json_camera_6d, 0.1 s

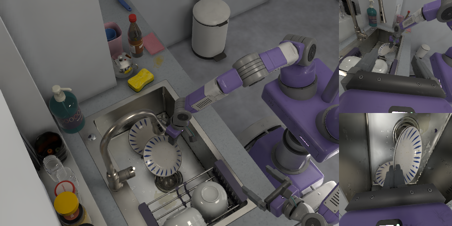R 13 116 1652, -17 58 80, -62 56 -55, 5. L 275 210 1225, -58 -45 68, 77 -56 29, 94. Camera 1634, -2 -53 -85
{"right": {"position": [0.013, 0.116, 1.652], "rotation": [0.762, 0.591, -0.265, -0.624, 0.560, -0.545], "gripper": 0.005}, "left": {"position": [0.275, 0.210, 1.225], "rotation": [-0.249, -0.692, -0.677, 0.775, -0.562, 0.289], "gripper": 0.094}}

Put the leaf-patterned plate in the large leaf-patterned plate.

{"right": {"position": [0.004, 0.118, 1.652], "rotation": [0.663, 0.680, -0.314, -0.699, 0.411, -0.585], "gripper": 0.000}, "left": {"position": [0.276, 0.210, 1.225], "rotation": [-0.249, -0.693, -0.677, 0.775, -0.562, 0.290], "gripper": 0.094}}
